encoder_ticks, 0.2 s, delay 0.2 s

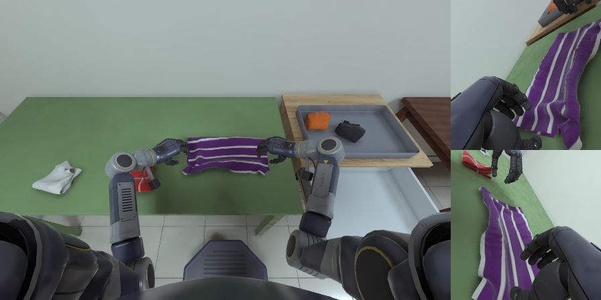R joints 10 14 12 88 -127 92 100, 471 -166 886, 18 27 -95, 41 85 32, 41, tips 15 19 124, 21 75 126, 4 75 125, -13 76 122, -28 77 109. L joints 68 4 -52 100 52 -71 -68, 473 179 887, 30 -17 -94, -63 70 -33, 40, tips 15 -20 124, 21 -74 125, 4 -74 126, -13 -75 121, -27 -76 110. Torso joints 642. Base. Head 0 56. Camera 104 0 1491, 56 0 -83, 0 -100 0
2160,2202,2186,3054,598,3091,3185,41,15,19,124,21,75,126,4,75,125,-13,76,122,-28,77,109,2825,2099,1461,3181,2639,1236,1275,40,15,-20,124,21,-74,125,4,-74,126,-13,-75,121,-27,-76,110,642,0,0,2048,2047,2686

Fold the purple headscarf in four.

2148,2210,2147,3074,539,3137,3133,41,15,19,124,21,75,126,4,75,125,-13,76,122,-28,77,109,2808,2211,1388,3144,2688,1162,1236,40,15,-19,124,21,-74,126,4,-74,126,-13,-75,121,-27,-76,110,642,0,0,2048,2047,2686
